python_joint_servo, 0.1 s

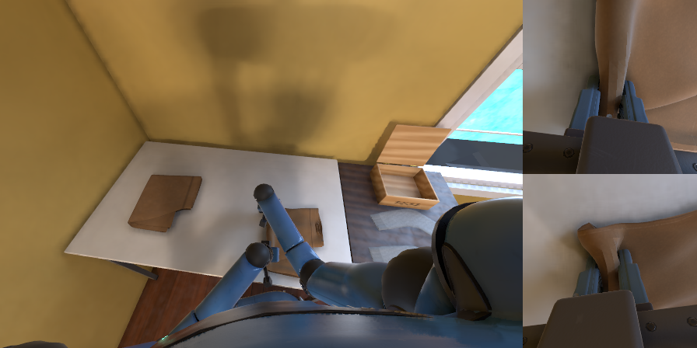R joints -16 9 87 -14 -96 31, 490 -155 20, 7 -23 -97, -30 -93 20, 22. L joints -54 -6 104 -1 -76 37, 318 -101 22, 23 -28 -93, -31 -93 20, 24. Torso joints 708. Base. Head -12 52. Camera 102 -15 847, 60 -13 -79, -21 -98 0
right.servo_j([-0.274, 0.152, 1.527, -0.242, -1.673, 0.546])
right.gripper.move(0.022)
left.servo_j([-0.938, -0.113, 1.807, -0.023, -1.323, 0.654])
left.gripper.move(0.024)
torso.move(0.708)
base.move(0.000, 0.000, 0.000)
head.move(-0.211, 0.909)

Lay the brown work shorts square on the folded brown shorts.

right.servo_j([-0.270, 0.152, 1.521, -0.249, -1.672, 0.542])
right.gripper.move(0.017)
left.servo_j([-0.942, -0.110, 1.798, -0.022, -1.314, 0.659])
left.gripper.move(0.018)
